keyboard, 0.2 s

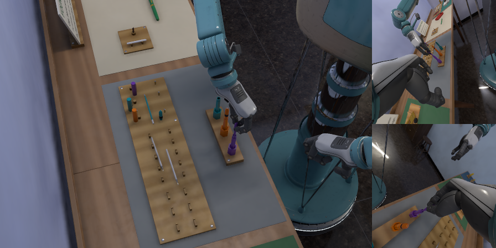R 138 945 663, -4 100 1, 65 3 -76, 0, tips 16 38 124, 21 47 124, 5 55 126. L 321 892 507, 0 100 0, 78 0 -62, 29, tips 16 -17 107, 16 -77 108, 6 -44 75. Base. Camera 1097, 0 82 57, 100 0 0

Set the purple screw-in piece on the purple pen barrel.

R> a2 f3 w1 k1 q10 l1
